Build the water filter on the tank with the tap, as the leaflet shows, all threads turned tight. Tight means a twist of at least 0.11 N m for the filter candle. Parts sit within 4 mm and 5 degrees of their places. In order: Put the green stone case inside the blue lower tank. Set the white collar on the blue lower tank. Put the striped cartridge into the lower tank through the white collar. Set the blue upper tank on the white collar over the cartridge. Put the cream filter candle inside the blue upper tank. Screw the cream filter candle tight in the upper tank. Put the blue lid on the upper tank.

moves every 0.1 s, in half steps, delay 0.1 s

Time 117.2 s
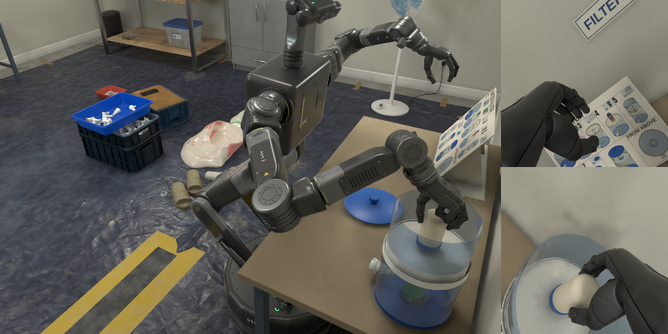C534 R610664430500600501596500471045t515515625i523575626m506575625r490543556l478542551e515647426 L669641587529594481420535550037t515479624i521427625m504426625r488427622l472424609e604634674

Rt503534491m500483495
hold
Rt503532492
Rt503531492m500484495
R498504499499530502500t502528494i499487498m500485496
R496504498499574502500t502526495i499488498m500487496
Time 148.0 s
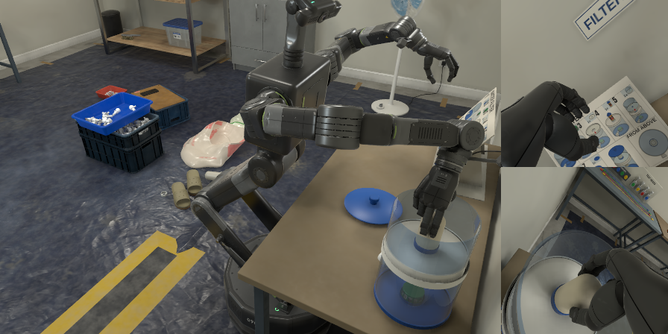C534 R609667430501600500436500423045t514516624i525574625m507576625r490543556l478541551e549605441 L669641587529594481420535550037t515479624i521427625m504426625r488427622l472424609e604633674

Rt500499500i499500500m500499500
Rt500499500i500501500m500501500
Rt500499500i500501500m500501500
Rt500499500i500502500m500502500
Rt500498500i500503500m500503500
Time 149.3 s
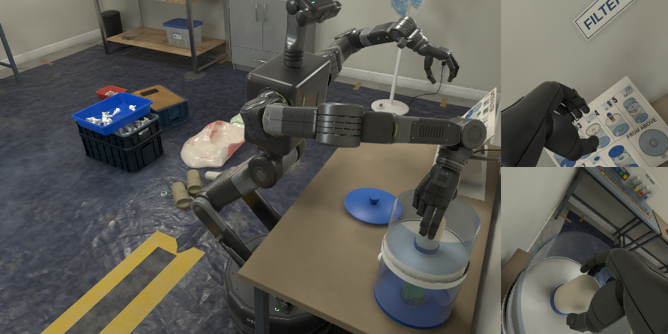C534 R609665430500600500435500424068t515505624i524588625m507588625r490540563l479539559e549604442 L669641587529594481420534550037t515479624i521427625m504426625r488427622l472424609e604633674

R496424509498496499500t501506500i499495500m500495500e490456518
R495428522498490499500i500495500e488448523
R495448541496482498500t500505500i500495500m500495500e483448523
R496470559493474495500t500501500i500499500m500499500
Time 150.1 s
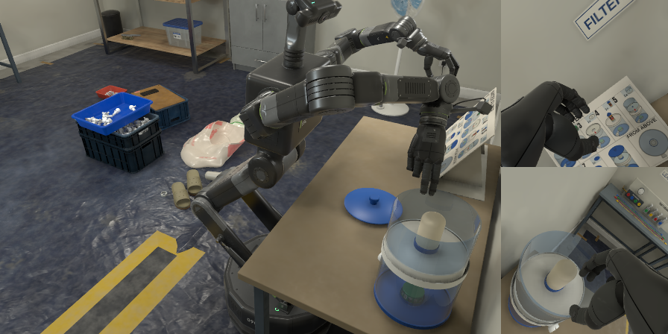C534 R609648449507600493460496409047t515517624i524579625m506580625r490540566l479539559e544588448 L669641587529594481420534550037t515479624i521427625m504426625r488427622l472424609e604634674

R495504587491464492500t500495500
R495506587493462491500e504478521
R494522589495462491500
R493540586497462492500l500500499
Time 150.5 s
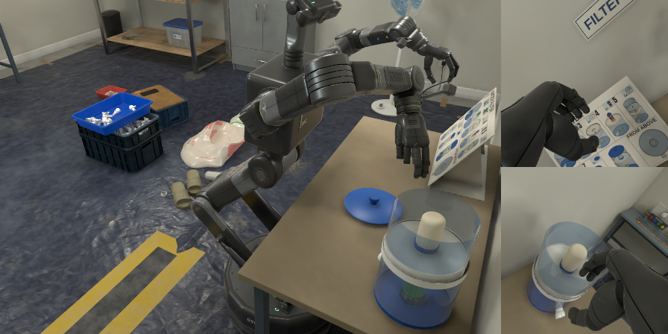C534 R608650470517598489489491401052t515513624i524580625m506581626r490540566l479539560e544583453 L669641587529594481420535550037t515479624i521427625m504426625r488427622l472424609e604633674

R494562585501462494500
R495576578502464494500
R496586575502466496500
R495588572502468496500
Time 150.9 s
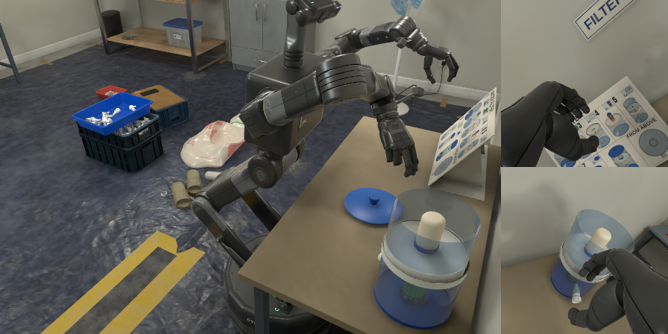C534 R608665487523597494514490402052t515513624i524580625m506581626r490540566l478539559e554587457 L669641587529594481420535550037t515479624i521427625m504426625r488427622l472424609e604633674

R495586572504466495500e562550522
R494586574506466496500
R495586572506466496500
R495586572506466496500e561570526
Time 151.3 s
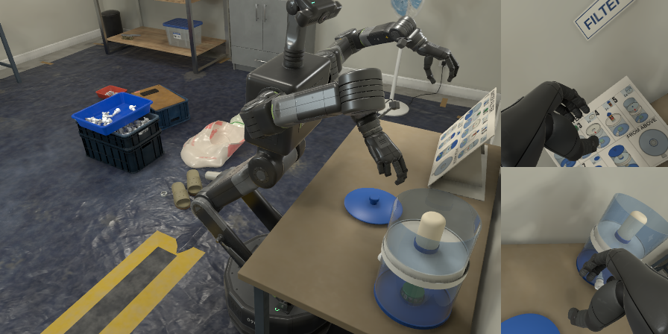C534 R607681501526597501535492407052t515513624i524580625m506581626r490540566l478539559e564595461 L669641587529594481420535550037t515479624i521427625m504426625r488427622l472424609e604634674

R495586572506466496500e557596518
R497586573507466494500e551606518
R497580566505470493500e542600523
R496572559505472493500e531592520
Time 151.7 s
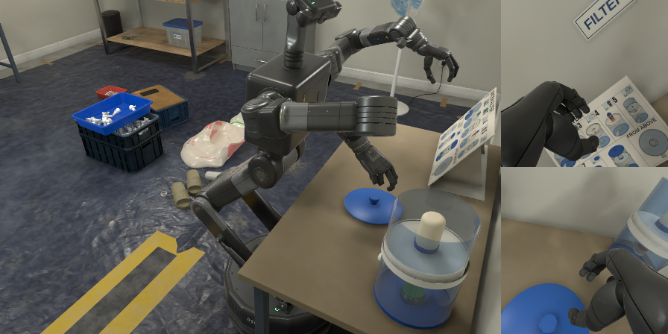C534 R607699517527596512556494417052t515513624i524580625m506581626r490540566l478539559e576613465 L669641587529594481420535550037t515479624i521427625m504426625r488427622l472424609e604634674

R497554547504478495500e519574517
R495536531503486497500e509552508
R498518514501492498500e505526504
Re502512501
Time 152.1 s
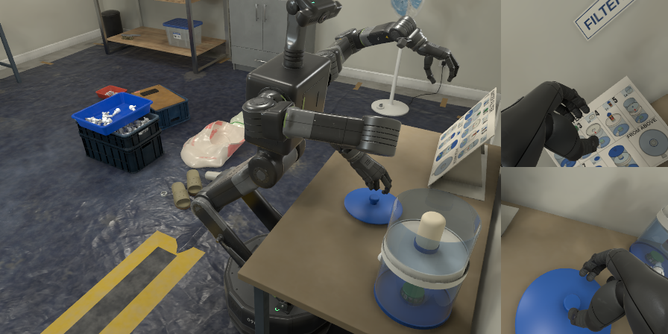C534 R606710526528594517567494426052t515513624i524580625m506581626r490540566l478539559e580628469 L669641587529594481420535550037t515479624i521427625m504426625r488427622l472424609e604633674

hold
hold
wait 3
R500498496
hold
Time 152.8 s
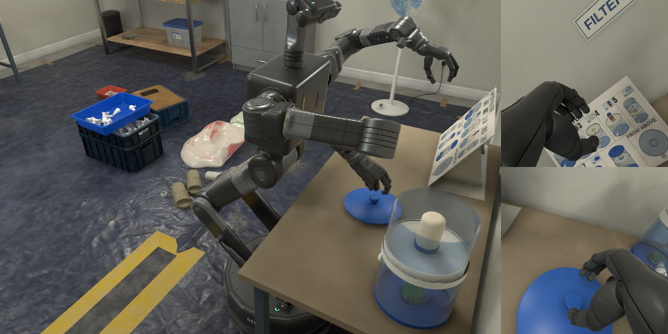C534 R607710526528594517567494426052t515513624i524580625m506581626r490540566l478539559e580630468 L669641587529594481420535550037t515479624i521427625m504426625r488427622l472424609e604634674

hold
R500502500
R500510500e500518500
R500524500501500498500e498538495
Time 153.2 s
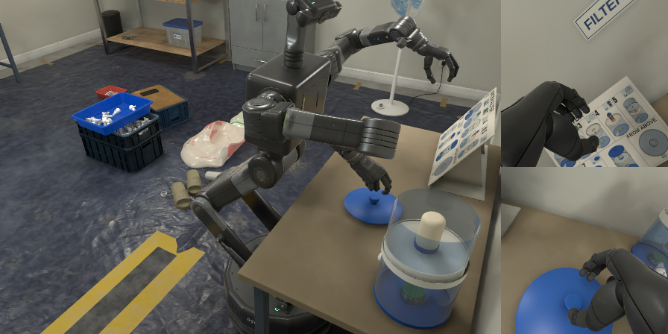C534 R607711526528594517567494426052t515513624i524580625m506581626r490540566l478539559e580631468 L669641587529594481420535550037t515479624i521427625m504426625r488427622l472424609e604634674

R501540498e496556494
R500550500
R498544499
R498530499
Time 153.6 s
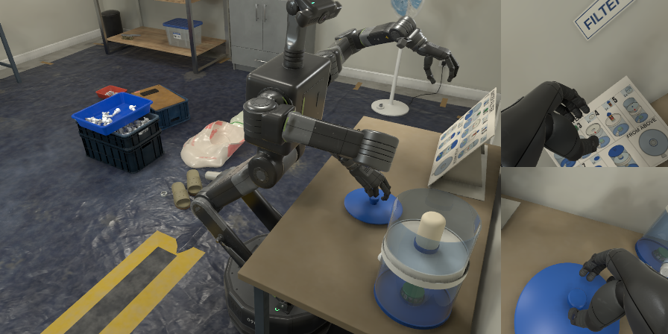C534 R607718526528594518567493426052t515513624i524580625m506581626r490540566l478539559e580639468 L669641587529594481420534550037t515479624i521427625m504426625r488427622l472424609e604634674

R498516499
hold
hold
Rt500503500i500497500m500497499
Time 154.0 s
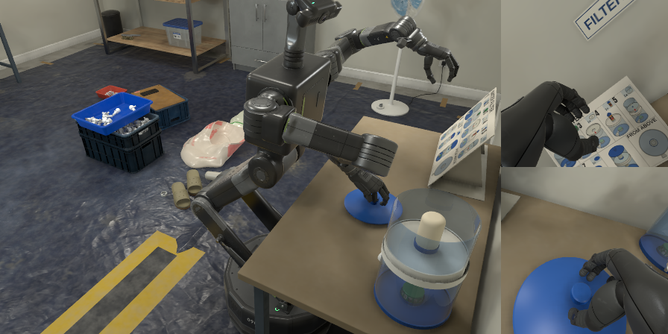C534 R607723526529594518567493426052t515513624i524580625m506581626r490540566l478539559e580642469 L669641587529594481420535550037t515479624i521427625m504426625r488427622l472424609e604634674

Rt500509500i500492500m500491499
Rt500512500i500488500m500488500
Rt500511500i500488500m500489500
Rt500509500i500495500m500495500
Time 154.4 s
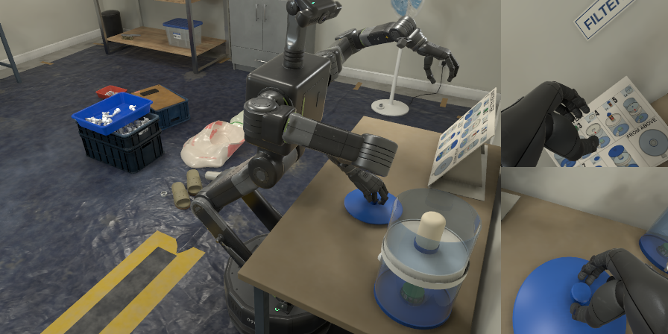C534 R607722526529594518567493426033t515522624i524571626m506571625r490540566l478539559e580642469 L669641587529594481420535550037t515479624i521427625m504426625r488427622l472424609e604634674

Rt500498500i500497500m500499500
Rt501514496i499492497m500493497r500500498l501500499
Rt503530489i498484495m499485494r500500497l501500497
Rt505542481i497479492m499480491
R498490499t505540482r500500497l501500497
R498482499t505540481i497478492m500479491r500500497
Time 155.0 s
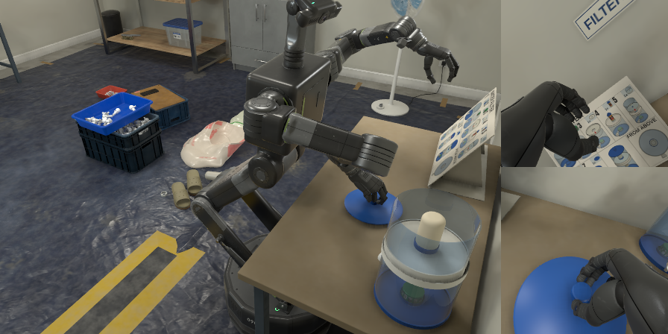C534 R607723526529594518567493426025t515526624i524566625m506567625r490540564l479539557e580642468 L669641587529594481420535550037t515479624i521427625m504426625r488427622l472424609e604634674

R499466497r500500497l500500498
R501454498r500500497l500500498
R498446499t504538483l500500498
R498444499t504536484i496480493m498480491r500501497l500501498
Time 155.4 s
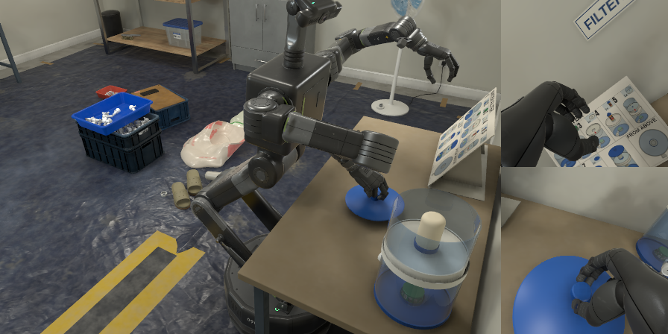C534 R607717526529594518567493426025t516527624i525566625m507568625r491540560l479539554e580638467 L669641587529594481420535550037t515479624i521427625m504426625r488427622l472424609e604634674

R498456499t503534486i497481494m498481492
R499472497t503532487i497482494m499483493l500501499
R499486497t503531488i498483494r499501499l500501499
Rt503530489i497483495m500484494r499501499
